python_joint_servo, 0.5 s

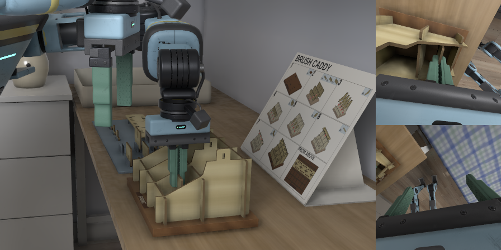R joints 145 54 -89 108 -70 105 -124, 462 -276 1042, 0 1 -100, 1 -100 -1, 110. L joints 128 12 -102 89 96 -80 8, 510 7 844, 1 0 -100, -93 -37 -1, 3. Torso joints 340. Base. Camera 637 -994 1200, -10 96 -24, 99 11 2
right.servo_j([2.535, 0.949, -1.546, 1.876, -1.218, 1.833, -2.172])
right.gripper.move(0.110)
left.servo_j([2.237, 0.213, -1.774, 1.557, 1.680, -1.390, 0.133])
left.gripper.move(0.003)
torso.move(0.340)
base.move(0.000, 0.000, 0.000)

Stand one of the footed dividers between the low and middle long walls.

right.servo_j([2.537, 0.948, -1.545, 1.876, -1.217, 1.835, -2.172])
left.servo_j([2.204, 0.202, -1.826, 1.547, 1.649, -1.329, 0.135])
left.gripper.move(0.000)
